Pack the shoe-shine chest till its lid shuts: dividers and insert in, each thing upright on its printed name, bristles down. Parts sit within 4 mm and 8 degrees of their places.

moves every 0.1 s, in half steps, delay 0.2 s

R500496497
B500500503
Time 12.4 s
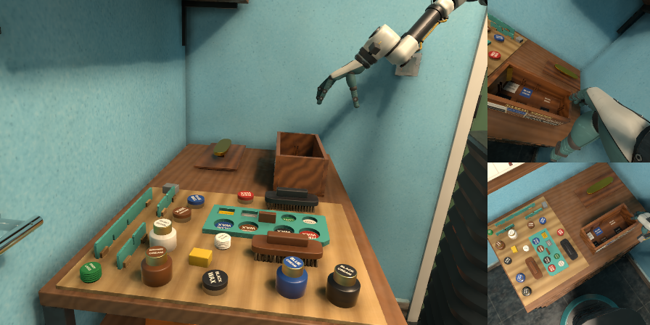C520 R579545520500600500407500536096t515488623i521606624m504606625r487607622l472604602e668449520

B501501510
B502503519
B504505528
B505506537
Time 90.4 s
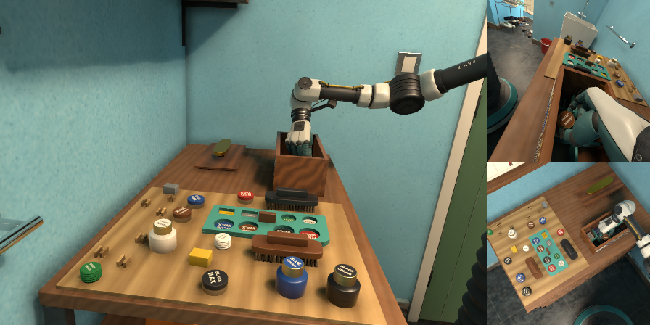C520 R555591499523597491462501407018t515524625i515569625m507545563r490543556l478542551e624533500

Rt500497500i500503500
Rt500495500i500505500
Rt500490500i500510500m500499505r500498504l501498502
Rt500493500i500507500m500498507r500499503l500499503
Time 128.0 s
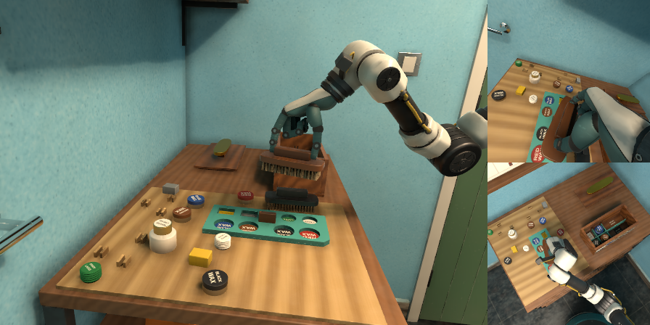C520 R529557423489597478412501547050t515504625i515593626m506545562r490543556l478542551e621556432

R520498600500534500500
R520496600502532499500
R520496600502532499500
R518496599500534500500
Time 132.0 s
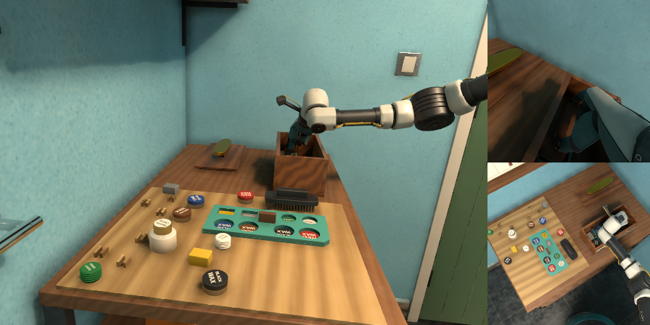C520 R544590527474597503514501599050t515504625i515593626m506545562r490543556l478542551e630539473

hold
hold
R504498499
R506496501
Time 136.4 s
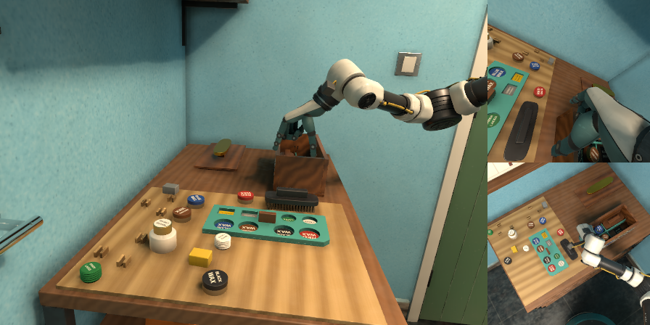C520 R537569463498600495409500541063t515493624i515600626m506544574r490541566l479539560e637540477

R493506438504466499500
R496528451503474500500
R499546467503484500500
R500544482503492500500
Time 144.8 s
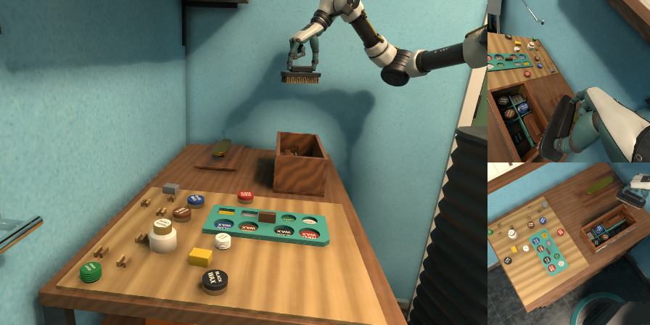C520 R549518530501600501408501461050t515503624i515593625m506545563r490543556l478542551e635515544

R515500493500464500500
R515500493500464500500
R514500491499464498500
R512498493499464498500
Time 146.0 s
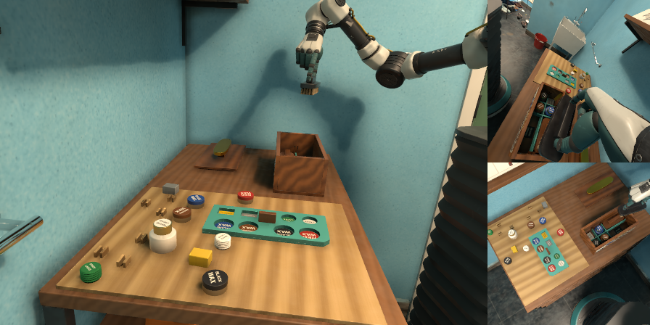C520 R557528527500600500467500406050t515503624i515593625m506545563r490543556l478542551e630517541

R509568495500482500500
R507566496500488500500
R506562498500492500500
R505560496
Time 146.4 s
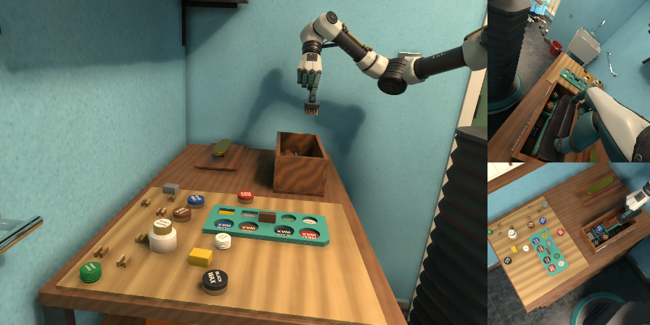C520 R559543526500600500483500401050t515503624i515593625m506545563r490543556l478542551e632522539

R503558497500498500500
R503556497
R503544497
R503530497
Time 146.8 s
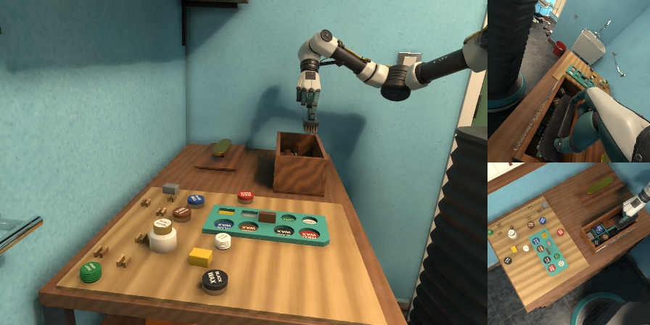C520 R560557526501600500487500401050t515503624i515593625m506545563r490543556l478542551e634528538

R502512499
R502502499
hold
hold
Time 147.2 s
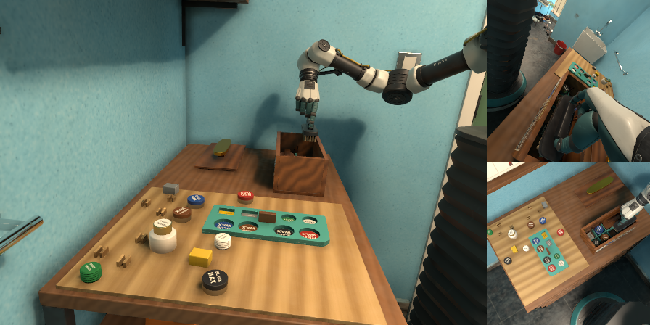C520 R560563526501600500486500401050t515503624i515593625m506545563r490543556l478542551e635531537

R500506497501502502500
R500518497503502503500
R502534496
R502544496
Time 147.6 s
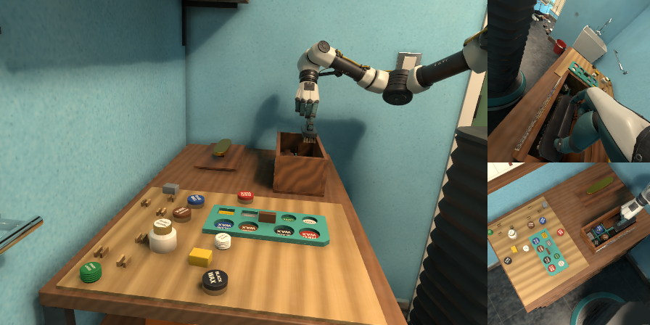C520 R559565526500600500486500401050t515503624i515593625m506545563r490543556l478542551e635531537

R500548497
R500544497
R502544499
R502542499
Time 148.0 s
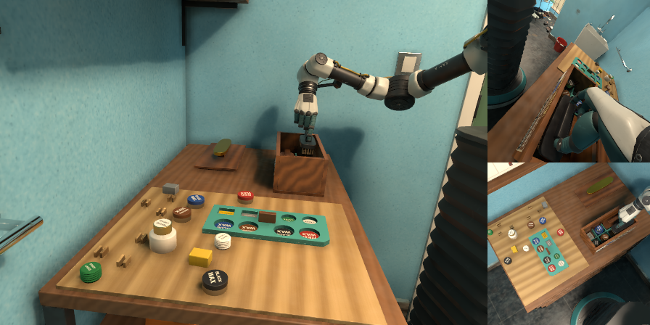C520 R559575526500600501486501401050t515503624i515593625m506545563r490543556l478542551e636535535

R502544499
R502542499
R503538497
R502528499
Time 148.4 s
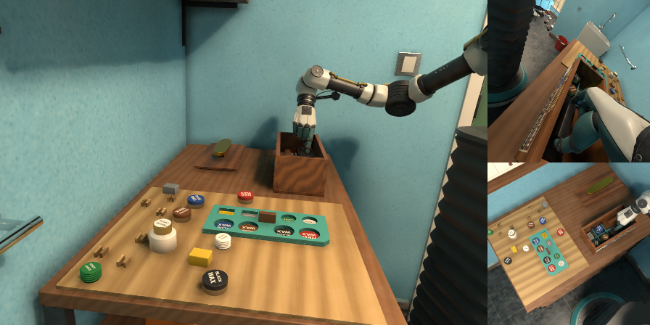C520 R559585526500600501486501401050t515503624i515593625m506545563r490543556l478542551e636540531

R500514497
R502500499
R503496497
hold
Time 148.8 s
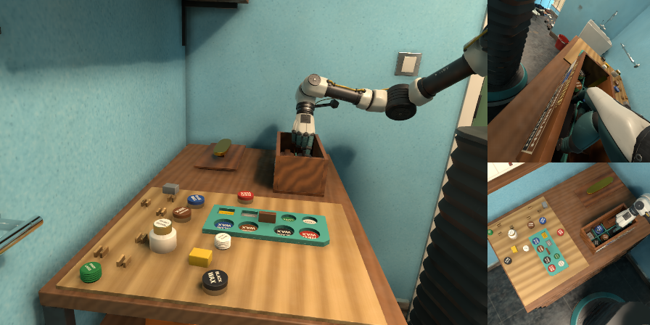C520 R559591526500600501486501401050t515504624i515593625m506545563r490543556l478542551e635543529

Rt500514500i500486501
Rt500505500i500495500
Rt500499500i500501500
Rt500497500i500503500
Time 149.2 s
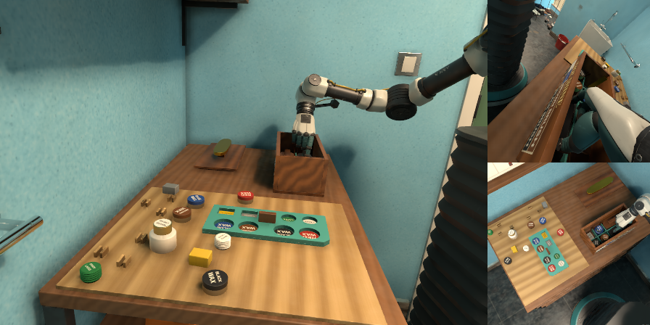C520 R559591526499600501486501401050t515503624i515593625m506545563r490543556l478542551e635543529

Rt500497500i500503500
hold
R502494499t500498500i500499500m500499503r500499502l500499502
R502478499m500499506r500499504l500499503
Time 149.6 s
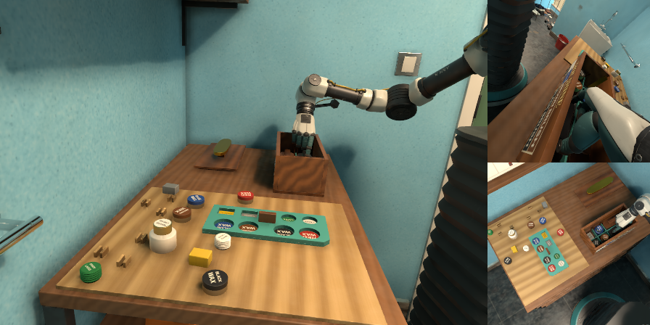C520 R559591526499600501486501401056t515500624i515597625m506545563r490543556l478542551e635543529

R502458499m500500506r500497505l501498506
R503438497m500500506r500499506l501499503
R502424496m500500505l500500502
R500418497m500499504r500501503l500500502
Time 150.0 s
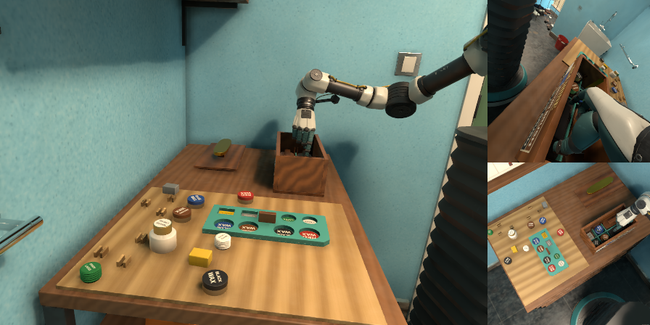C520 R559586526499600501486501401056t515498624i515595625m506544569r490540561l478540555e636541530

R493424495501500504500r500500502
R469444487501498514500r500500502
R442466480503496526500m500500501l500500501
R426490475504494530500r500500501l500500501
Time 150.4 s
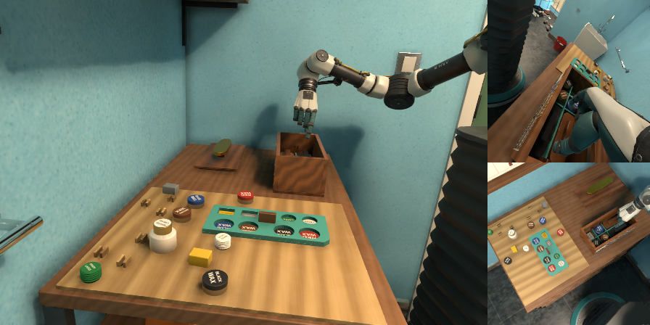C520 R557570526496600502486501401056t515498624i515595625m506543573r490540565l478540558e636534535

R420502475504494533500
R419508473503492536500
R423510475503492536500l501499501
R434510479504494533500
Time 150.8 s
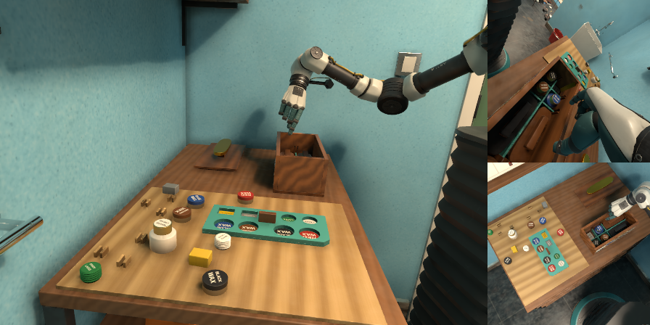C520 R540568521474596503490500400056t515498624i515595625m506543574r490540566l478540559e628538528

R445506483503496526500
R459502487504498520500
R474502490501498514500
R489500493
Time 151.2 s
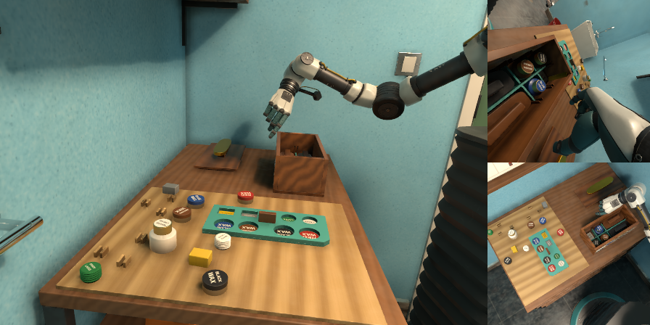C520 R525570517454589503494501400056t515498624i515595625m506543574r490540566l479539559e621541520

hold
R502496499501500502500
hold
B500501501
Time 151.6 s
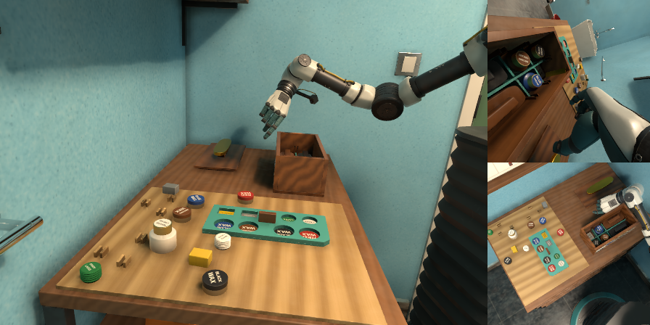C520 R522571516450587503495501400056t515498624i515595625m506543574r490540566l479539559e619541518

B505505508
B514512522
B522521537
B530529549
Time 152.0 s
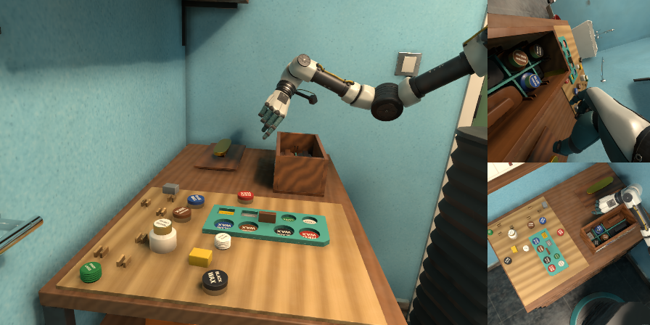C520 R520570513449586502497501400056t515498624i515595625m506543574r490540566l479539559e618541516

B536536559
B539540565
B539540567
B538538565
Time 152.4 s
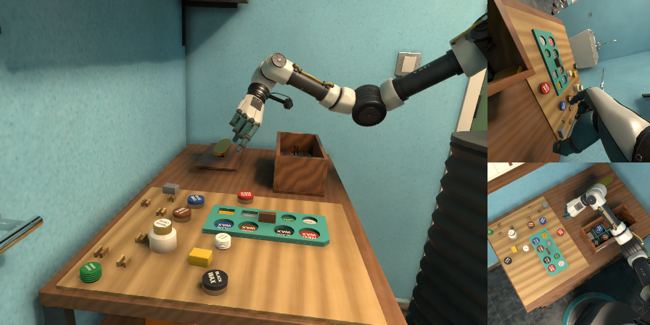C520 R495571471450586494513501401056t515498624i515595625m506543574r490540566l479539559e594541493

B534535559
B528529548
B521520535
B512511520
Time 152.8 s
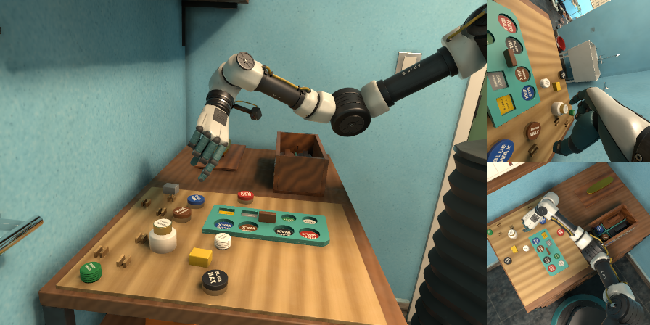C520 R476571418452587485531501405056t515498624i515595625m506543574r490540566l479539559e569541459

hold
hold
hold
hold
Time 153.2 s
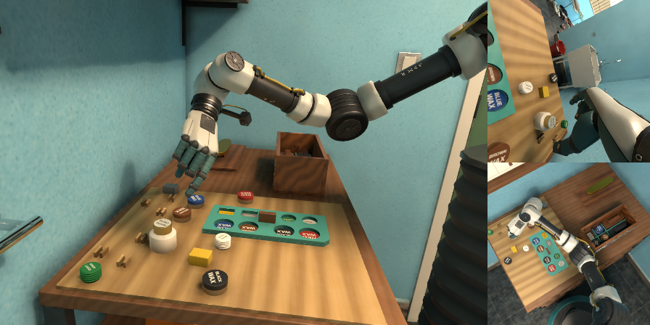C520 R473571404453586483536501407056t515498624i515595625m506543574r490540566l479539559e562541446

hold
hold
hold
hold
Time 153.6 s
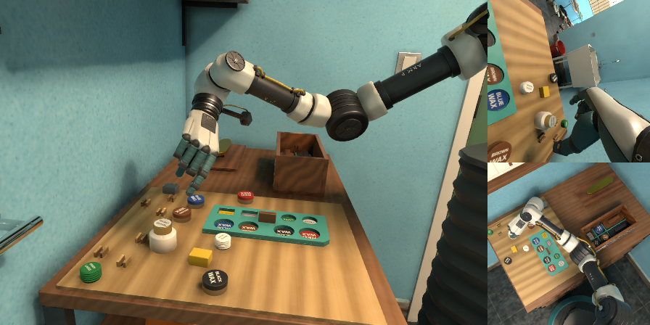C520 R473571404453586483536501407056t515498624i515595625m506543574r490540566l479539559e562541445

hold
hold
R494500489498500504500t500512500i500489500
R485506481495498509500t500513500i500487500
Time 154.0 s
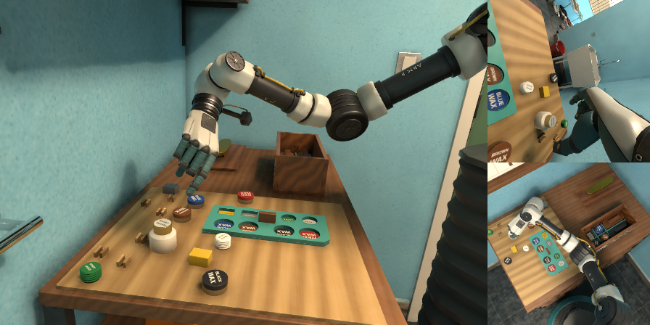C520 R474571405453586483536501407056t515498624i515595625m506543574r490540566l479539559e562541445

R473512473493498516500t500512500i500488500
R468516470492498519500t500503500i500497500
R473526473493498516500t501509500i501491500m500500498r500500498l500500498
R482532481494498512500t500501500i500497500m500501500r500500499l500500501
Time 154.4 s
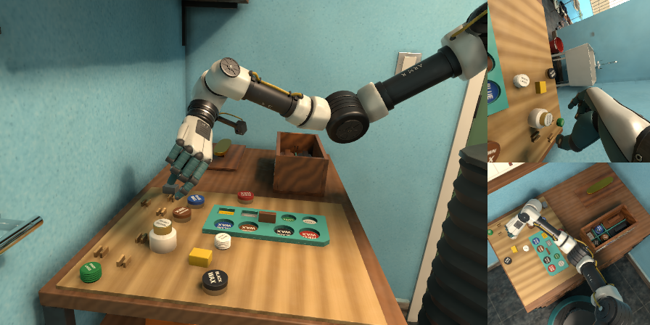C520 R468573400446581479537500407036t515511624i515582625m506543574r490540566l479539559e561542442

R491528489t501508499i501491499m500500499r500500499l500500499
R499520496t500498500i500503500m500500501r500500501l500500501
R502510499500500503500
hold
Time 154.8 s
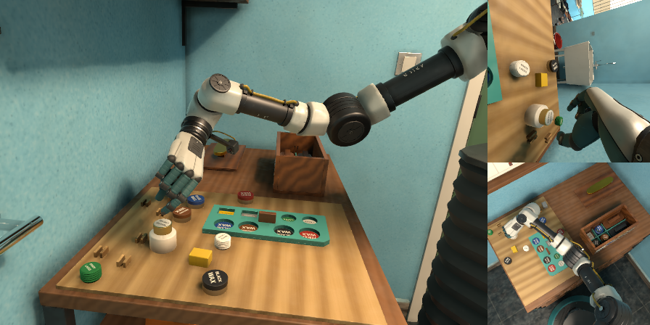C520 R464580397441577475538500408027t515517624i516575625m506544573r490540565l479539559e560542437

hold
hold
R506508501
R507524502
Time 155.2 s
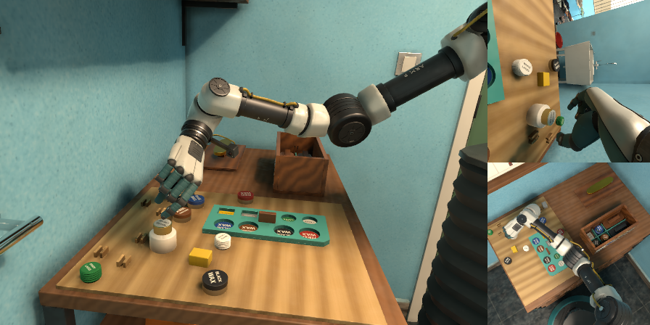C520 R464581397440576475538500408033t515514624i515580625m506544574r490540566l479539560e560542436

R508534501
R507534502502500499500
R506530501
R504518499500500500500
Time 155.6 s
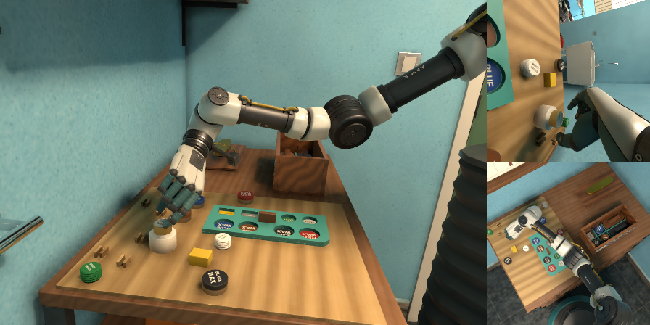C520 R465587397440576475538500408033t515514624i515580625m506544574r490540566l479539560e561543436

R504506499
hold
R503496500
hold
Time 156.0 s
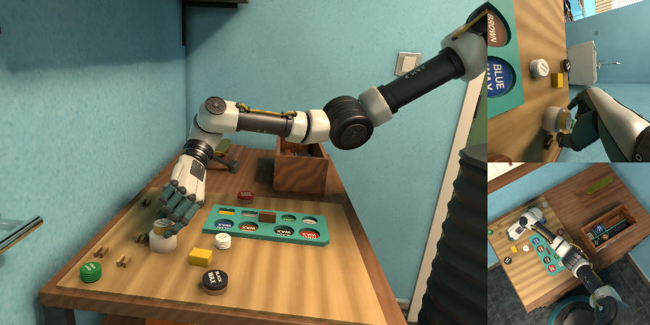C520 R465591397441577475538500408033t515514624i515580625m506544574r490540566l479539560e561543434

hold
Rt500506500i500495500
hold
Ri500495500
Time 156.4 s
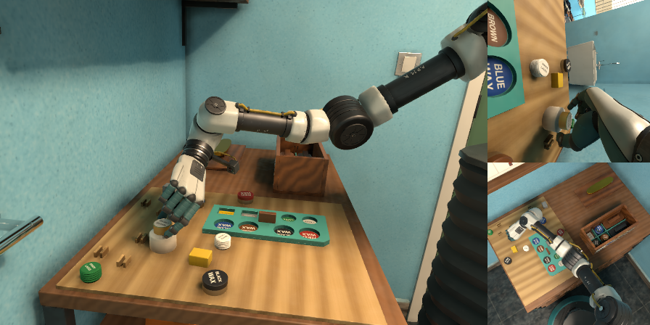C520 R465592398441577475538500408033t515514624i515580625m506544574r490540566l479539560e560543434

Rt500504500i500495500
Rt500504500i500495500
Ri500495500
Rt500504500i500495500
